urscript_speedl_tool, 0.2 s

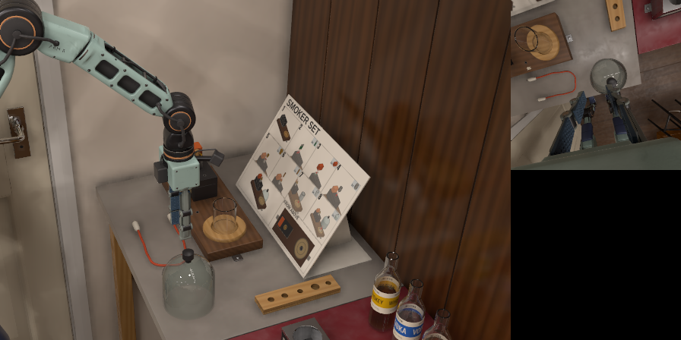R -129 1061 1344, 0 100 0, 40 0 -92, 48. Base. Camera 1261, 2 56 83, 100 -3 0

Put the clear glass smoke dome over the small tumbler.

speedl(in_tool([0.014, 0.137, 0.056, 0.00, 0.00, 0.00]), a=5)
rq_move(167)
set_base([0.000, 0.000, 0.00])
